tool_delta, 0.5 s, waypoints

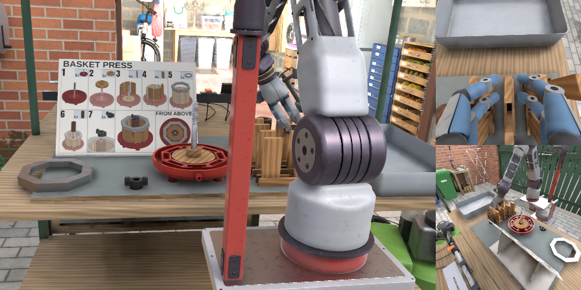R 227 327 1234, 54 84 9, 16 1 -99, 30, tips 18 -23 146, 18 23 147, -18 23 147, -18 -24 146. Base. Camera 472, 2 31 95, 100 -5 0

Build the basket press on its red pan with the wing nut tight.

R491499514501500501484t500508500i500491500m500491500r500508500 B500500500
